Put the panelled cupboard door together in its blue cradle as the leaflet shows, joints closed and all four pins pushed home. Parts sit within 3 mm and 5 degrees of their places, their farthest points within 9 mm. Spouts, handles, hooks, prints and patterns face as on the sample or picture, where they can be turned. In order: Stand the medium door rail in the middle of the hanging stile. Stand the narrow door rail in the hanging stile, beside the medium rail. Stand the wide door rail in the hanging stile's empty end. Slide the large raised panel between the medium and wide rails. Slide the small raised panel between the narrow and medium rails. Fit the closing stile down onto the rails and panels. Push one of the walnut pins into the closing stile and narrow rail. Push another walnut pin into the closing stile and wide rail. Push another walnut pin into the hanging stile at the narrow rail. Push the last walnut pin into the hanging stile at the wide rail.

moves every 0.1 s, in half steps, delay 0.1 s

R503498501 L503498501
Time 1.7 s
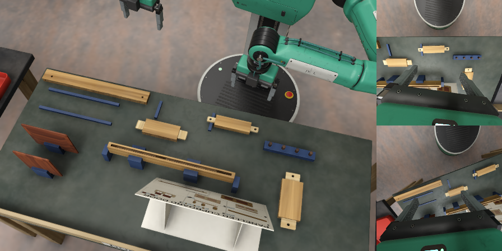C561 R460715461500600500591500458110e420674543 L548738411501600500591499458110e638694390

B501497501
B502490505
B505481510
B508471515
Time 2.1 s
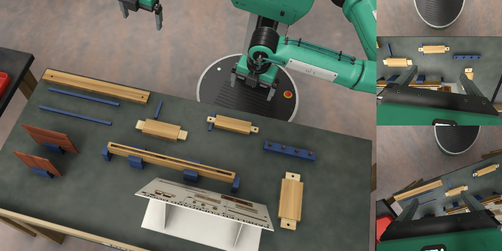C561 R460715460499600500591501459110e418674542 L548738411501600500591499458110e637694391

B511462519
B513454523
B515447526
B516442529
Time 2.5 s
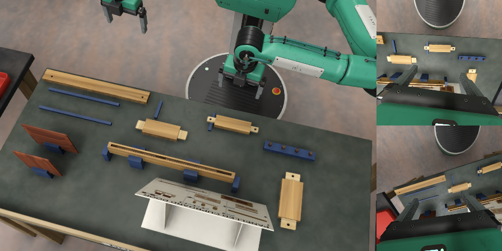C561 R446715455500600500593501464110e402674536 L537738412501600500593499464110e629694396

B517437532
B519434533
B520433534
B520433534
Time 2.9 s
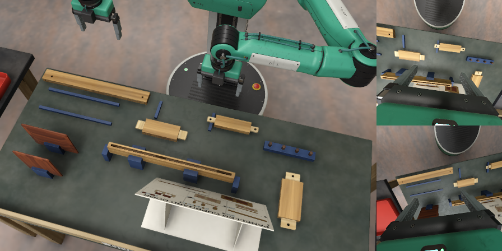C561 R426715447500600500596500473110e376674524 L521738412501600500596499473110e614694405

B518435533
B517437531
B516442529
B515447527
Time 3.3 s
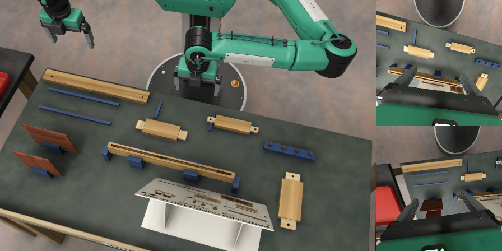C561 R406715437500600500598500483110e349674507 L504738411501600500598499483110e598694413

B513454523
L504500501 B511462519
B508471515
B505481510
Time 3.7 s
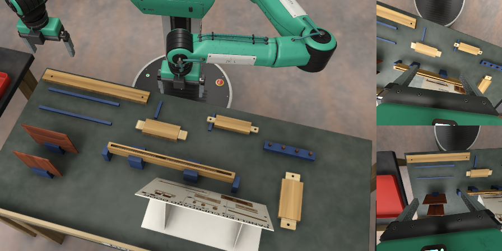C561 R393715428500600500599500489110e331674494 L493738409501600500599499489110e585694418

B502491505
hold
hold
hold
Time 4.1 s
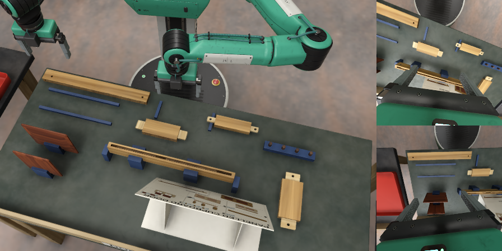C561 R391715427500600500600500491110e326674490 L491738409501600500600499490110e583694419

hold
hold
R502504502 L502504502
R505514503e501516496 L504516501e500520500
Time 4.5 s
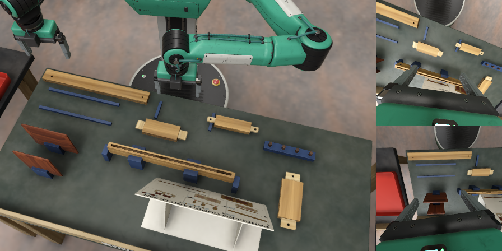C561 R391715427500600500600500490110e326674491 L491739409501600500600499490110e582694419

R505530503e501534496 L504532501e500536500
R502546502e501546496 L502546502e500548500
R500552500e499548496 L500552502e500550500
R500546502e500542498 L500546502e500546500
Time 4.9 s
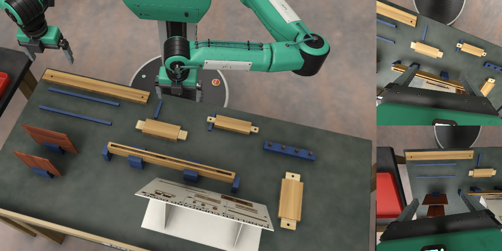C561 R392723427500600500600500490110e326680491 L491747409501600500600499490110e582701419

R503538504e502538498 L502538502e500542500
R503538504e501542496 L503538504e500544500
R502538502e501542496 L502540502e500542500
R502538502e501542496 L502540502e498542500
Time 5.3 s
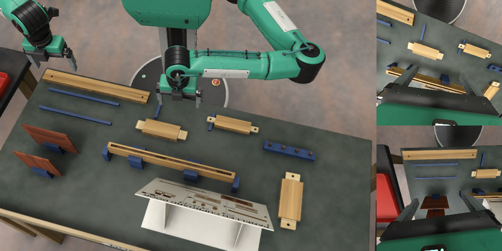C561 R392733427500600500600500491110e326690491 L491756409501600500600499490110e582710419

R502538502e501540496 L502538502e498542500
R502530502e502536498 L500528502e498538500
R500516502e504524497 L500516502e498526500
hold
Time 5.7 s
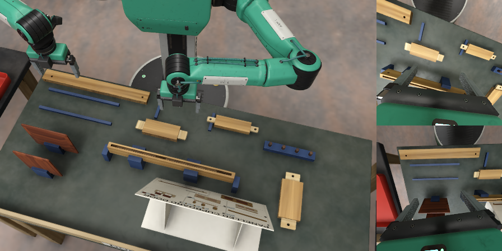C561 R392740427500600500600500491110e326698491 L491763409501600500600499490110e582718419

R502496502
hold
hold
R510504500500504498475 L507504503500496502461
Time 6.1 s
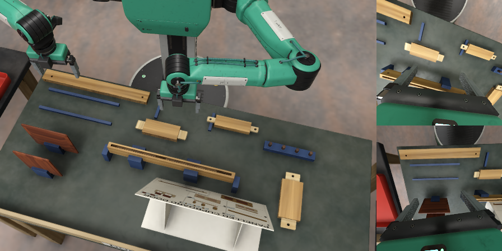C561 R392740427500600500600500490110e326699491 L491763409501600500600499490110e582719419

R518508497500510498500 L513506506501490504500
R534516495499518494500 L522512509501482508500
R545524491499526492500 L530518512503476510500
R555530488498532490500 L534522513504470512500
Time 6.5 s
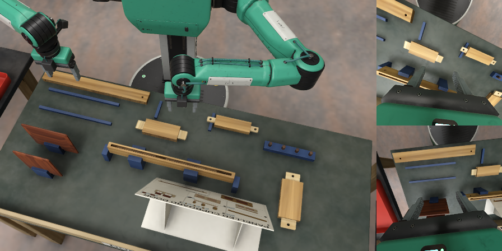C561 R395742426502600500599498483085e327699489 L493765409498600501600502497071e586721420

R558534485498534490500 L536524513504466514500
R561536487500534488500e517494465 L536524513506466515500
R561536487500536488500 L538524512508466515500
R559536487502536488500 L538522510508466513500
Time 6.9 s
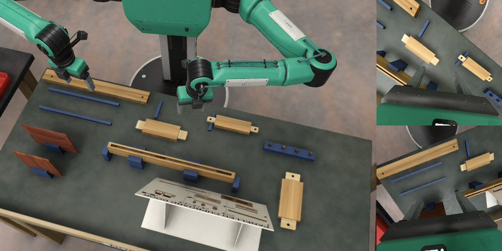C561 R408751422510599498590490457085e330698482 L501771412487599503596512524071e598726427

R559536489502536486500 L538522508508466513500
R557536491502536486500 L537522506510466513500
R558538493504536487500 L539520506510466513500
R558538493504536487500e523500462 L540520508510466513500
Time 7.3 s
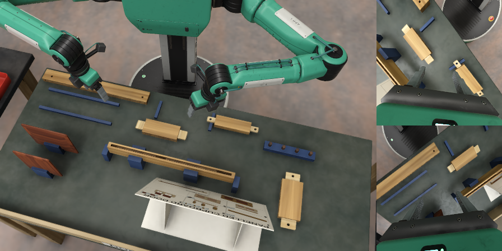C561 R419758419518598496576484437085e333699475 L508775413478597505587518545071e609731436

R560538493504536485500e523500464 L540522508512466512500
R560536493506534485500 L540522508514468512500
R560538493506534485500 L539522506514468512500
R562536493506534487500 L539522506514468512500
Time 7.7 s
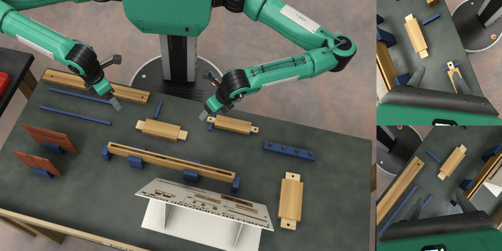C561 R433767417527596494553480418085e338699467 L518780415466594507570520569071e620735448

R562536493508534487500 L542524508514468512500
R562536493510534484500 L542524508516468512500
R562536493510534484500e532508459 L540526508518468511500
R564536492510534484500 L538530510518470511500
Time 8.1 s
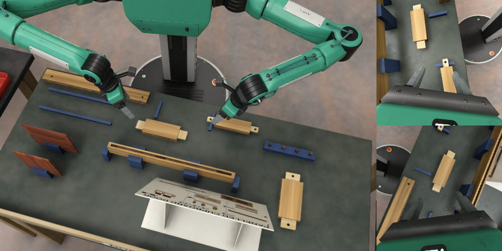C561 R447775415535593492528481406085e344702458 L526786416457590508549516586071e628736460

R564536492510534484500 L538532510518472511500
R564538492512532484500 L532534509518474511500
R566538492512532484500 L524536509516476510500
R565540490512532486500 L513530508511484506500
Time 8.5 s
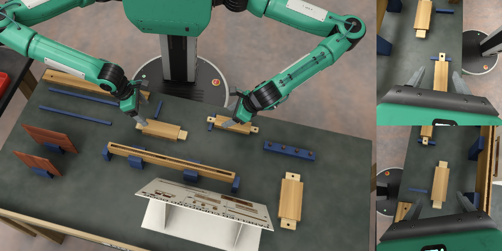C561 R461784413543590489503487401085e353705449 L534793418447584510529507595071e633737471

R563544488512532486500 L505520507507490503500
R557546487512528486500e545532461 L501510504
R547544491510522488500
R533534493507514491500
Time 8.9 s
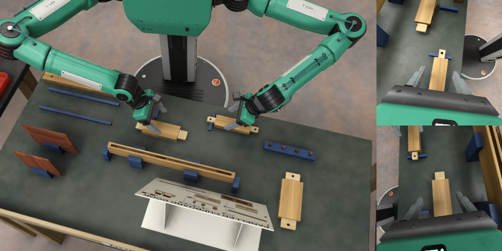C561 R474793410549586488481497402085e362711439 L535797419445583510523504597071e634737474

R518522497503508495500
R506508499
hold
hold
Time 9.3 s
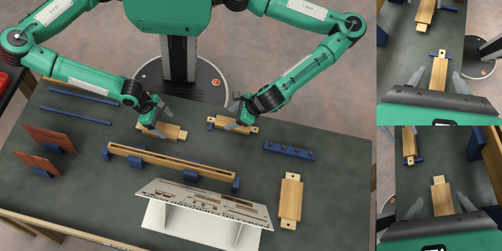C561 R478798409551585487475500403085e366715436 L535797419445583510523504597071e634737474

hold
hold
hold
R496498503 L499496504
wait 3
R500504500
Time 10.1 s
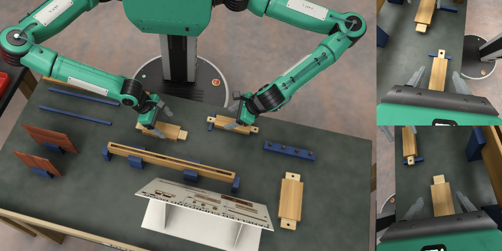C561 R477798409550585487476500403085e366715436 L535797419445583510523504597071e635737474

R502514498
R503526495
R505532493
R505534495
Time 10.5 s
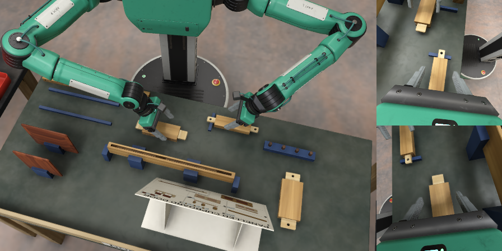C561 R478802408550585487476500403085e367717435 L535797419445583510523504597071e635737474

R506532499500500498500e511520492
R504522499
R502512500
hold
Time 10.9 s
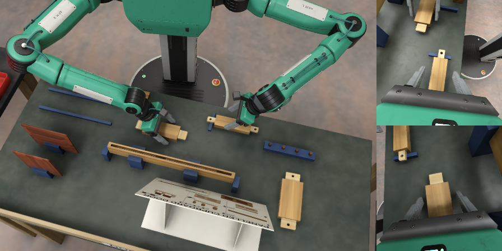C561 R479808407551585487476500403085e369721434 L535797419445583510523504597071e635737474

hold
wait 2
R500500502500500500460
R500500502500500500460
R499500504500500500460
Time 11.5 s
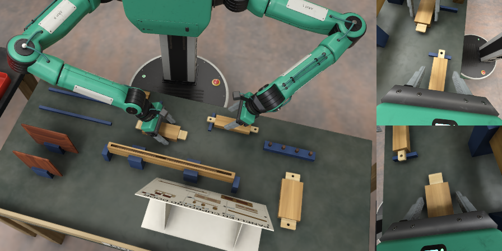C561 R479808407551585487476499403072e370722434 L535797419445583510523504597071e635737474

R499500504500500500490
R498500502500500500490
R500500502500500500490
hold
L498498500
hold
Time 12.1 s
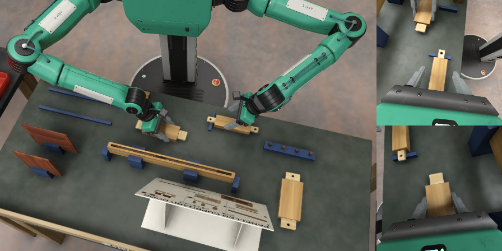C561 R479808407551585486475499403058e370722434 L535797419445583510523504597071e635737474

hold
L498498502
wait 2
R498492502
R498482500498498500500
R497468496490496503500
R497458492485492506500
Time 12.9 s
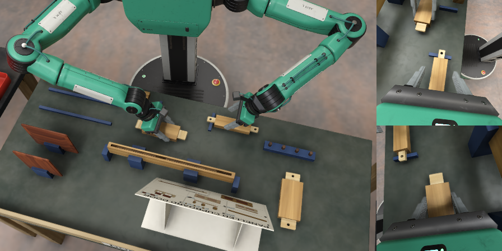C561 R479807407551585486476499403058e369721434 L535797419445583510523504597071e634737474

R496456488479488511500
R496460484476484514500e520456497
R495464481472482516500e520454497
R493468479472482518500e522460497
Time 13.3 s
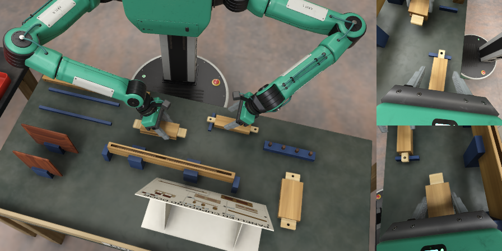C561 R479798404546586479485484403058e371713434 L535797419445583510523504597071e635737474

R491472479472482518500e520462499
R491472479473482520500
R493472479475482520500
R493472479475482522500
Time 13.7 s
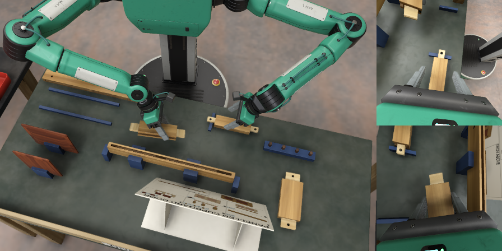C561 R477792399538587467501464407058e375704434 L535797419445583510523504597071e634737474

R493474479475482522500
R493472479475482524500
R493474479477482524500
R493474481478482526500e533462501
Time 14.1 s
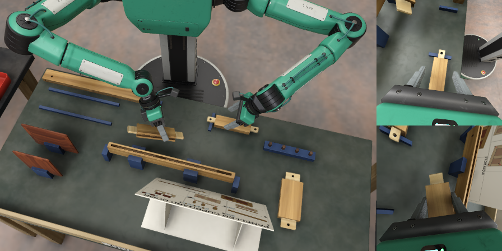C561 R476787394528585456521450416058e380696434 L535797419445583510523504597071e634737474

R493474481478482526500e537460502
R495472481480482525500e537460504
R495474481480482527500e539462504
R495474479480484529500
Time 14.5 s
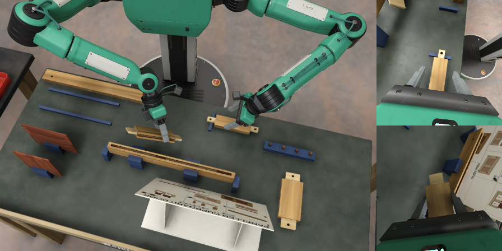C561 R475782390520582447539444427058e387688435 L535797419445583510523504597071e634737474

R495474481480484529500
R495474481482484529500
R495474483484484531500
R497474482484486531500
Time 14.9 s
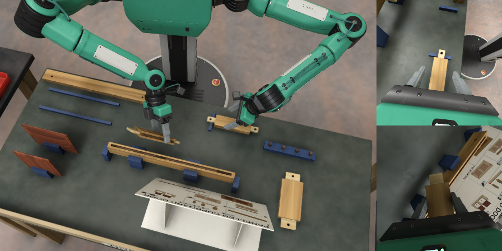C561 R475776385509577437561446443058e395681436 L535797419445583510523504597071e634737474

R497474482484486531500
R497476482484486531500e550470511
R495478483487486532500
R498478484487486534500
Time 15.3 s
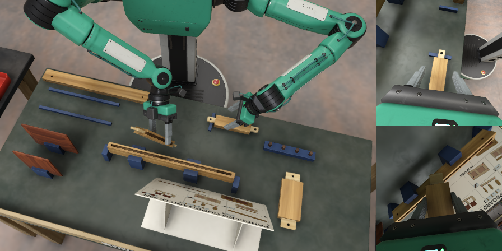C561 R474771381499571429578456456058e405674438 L535797419445583510523504597071e634737474

R498480484487488534500
R498482484489488534500
R496486484489490534500e536500498
R496488484491490534500e525512492
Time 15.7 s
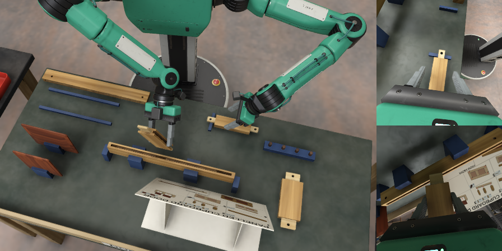C561 R474768377491564424590472465058e415669440 L535797419445583510523504597071e634737474

R496492484493492531500e525514490
R496496486492492528500e521516489
R497500492493494521500e510520486
R497502496496496513500e502522488
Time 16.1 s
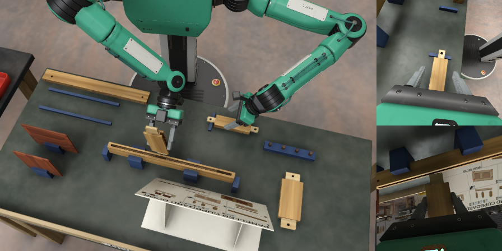C561 R474766373481555419596495474058e420672439 L535797419445583510523504597071e634737474

hold
R498498502500500502500
hold
hold
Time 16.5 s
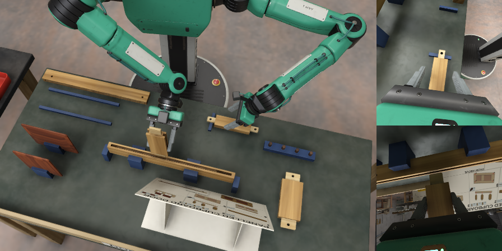C561 R474766372478553418597501475058e420674437 L535797419445583510523504597071e634737474

R498502500 L496506503e497496492
R496506499 L494514503502500500500
R496510499e494518487 L490522503
R496512499498498500500e489526483 L489530506502500498500
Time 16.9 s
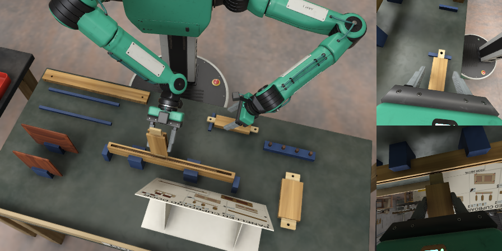C561 R473767372478553418597501475058e420674437 L535798419445583510523503597071e634737473

R496514501e487530482 L486532504502500498500
R498516502e489530483 L488528504
R498518502e496524486 L492520503
R498520502e498520490 L496514503
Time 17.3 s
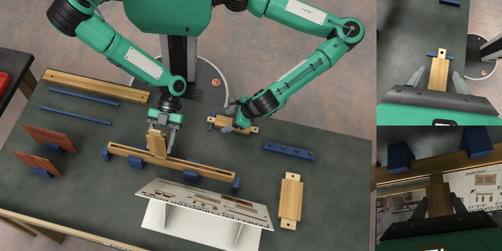C561 R473769372479551417597501476058e418679434 L532805420446583511523502597071e633739470

L498506500
hold
hold
R492512501507502503500
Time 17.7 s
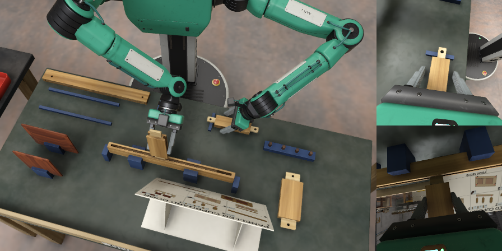C561 R473771372479551417597501476058e418680433 L532807420446583511523502597071e632740470

R488514502507504507500
R484516504507504509500
R484514504507502509500
R483514505
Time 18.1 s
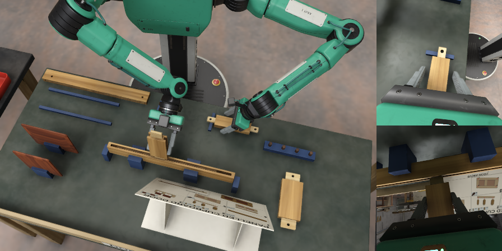C561 R473771371477552418597504475058e418681433 L532807420445583511523502597071e633740470

R484514504
R488518504507502503500
R492520501506502499500
R496518501506500497500
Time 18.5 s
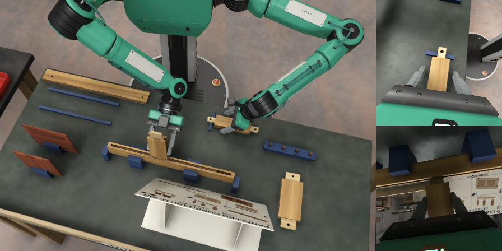C561 R473772371477552418597503475058e418681433 L532807420446583511523502597071e632740470

R498514500504498497500 L498498500
R500512502502500498500
hold
hold
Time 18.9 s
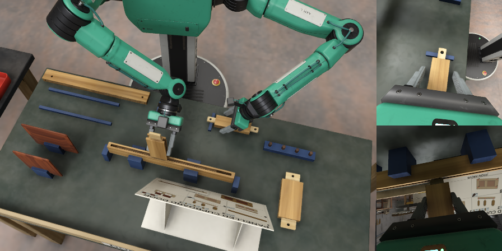C561 R473773371478553418597501475058e417682433 L532807420446583511523502597071e632740470

hold
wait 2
R500518502
R500530502502498498500
R498538502
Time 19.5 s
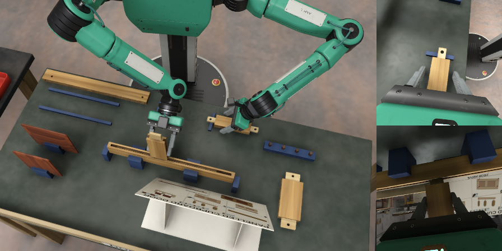C561 R473773371478553418597502475058e418682432 L532807420446583511523502597071e632740470

R498536502
R498526500504500499500
R498524500
R498514502504500497500
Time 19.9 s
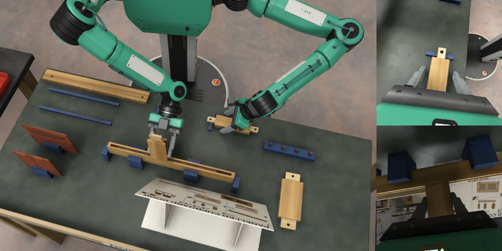C561 R473776371478552417597502475058e419685431 L532807420446583511523502597071e632740470

R499506504502500498500
R499504504
hold
hold
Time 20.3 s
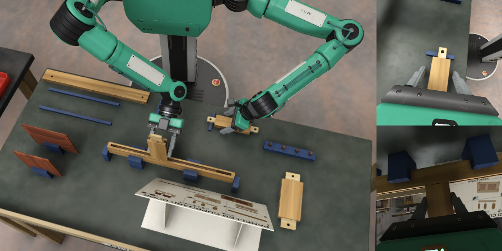C561 R473776371478552417597502475058e419684431 L532807420446583511523502597071e632740470

hold
R499504504502500498519 L498498502500500500460
L498498502500500500460
L498498500500500500460
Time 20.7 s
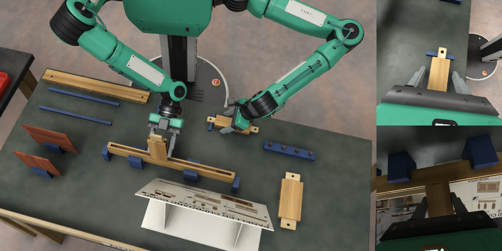C561 R473776371478552418597502475062e419684431 L532807420446583511523502597058e633740470

L498498500500500500490
L498498502500500500490
L498498502500500500490
hold
hold
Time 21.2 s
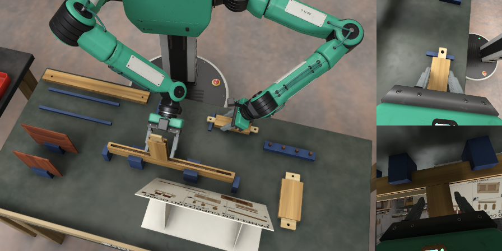C561 R473777372478553418597501475077e418684431 L532807420445583512523502597044e632740470

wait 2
R501498508500500500518 L498490502
R503498518 L494480503498502500500
R505496532502500500500 L484466502494504499500
R508492539506500497500 L470456505488506500500
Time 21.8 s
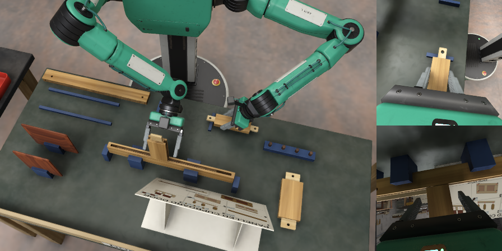C561 R474777374478553418597501475095e419684431 L531804420445583511524503597044e633739470

R508486537516500496500 L450454504480510499500
R505480530523500494500 L432456504474514500500
R500476514531500493500 L420464504469518499500
R498474502535500491500 L418470505465518497500
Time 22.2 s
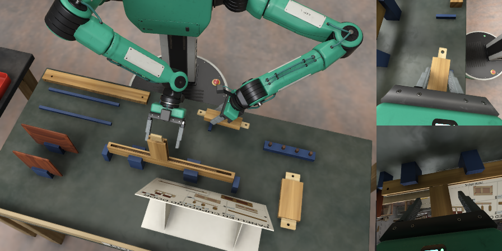C561 R475774381480564426597501475095e416681433 L520796420446584503532517593044e630739465

R497470494535502491500 L416474505465518497500
R497470492535502491500e460496506 L416476507467518495500
R498470490537500490500 L418476505467518493500
R498468488537500490500 L418476505465518493500e434506423
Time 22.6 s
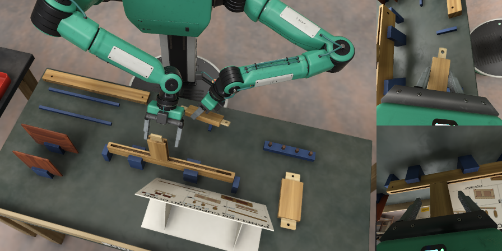C561 R475768379485582445597501475095e407679435 L503791421449585488545538581044e622742452

R496468488535500491500 L419478502467518493500e428502424
R496470488535500491500 L421478500466518491500e422500425
R496472488537500490500 L423478498468518489500
R496474488535500491500 L426476495468518489500
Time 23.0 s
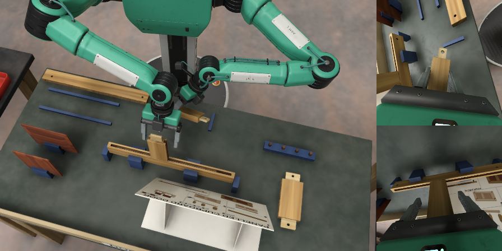C561 R474762376491595469597501475095e400682434 L486786421451583474557553562044e607743436

R496482488533500491500 L430478493468518487500
R494490489531500491500 L432478490467518485500
R495504493525500492500 L435476486467516485500e412476451
R497514494517500495500 L437476483469516484500e412466457
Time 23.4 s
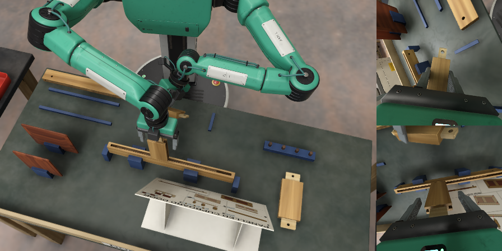C561 R474759373497600493597501475095e400689431 L471782418455580461570559541044e588741422

R500518498510500498500 L440478481469516483500
R500516502 L444478478469516481500
R498506502 L445474472469516481500
L449476469471516480500
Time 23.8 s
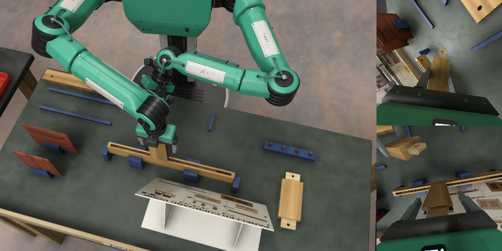C561 R473763373499600500597501475095e401694429 L459777413460576448581555518044e570734414

L454476465470514478500e435458486
L457476460470514476500e440452489
L459476458472514476500e444454492
L461476457472512476500e445458496
